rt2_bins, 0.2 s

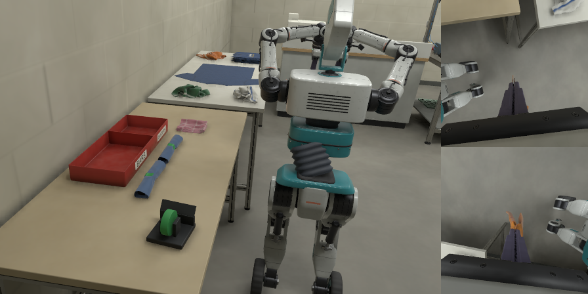R 486 -67 287, 14 12 -98, -99 1 -14, 2. L 486 53 287, 14 7 -99, 99 -1 14, 2. Base. Camera -1587 167 770, 89 16 -42, 20 -98 5

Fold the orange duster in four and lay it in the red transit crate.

0 128 128 128 128 128 128 255 128 128 128 128 128 128 255 130 128 134
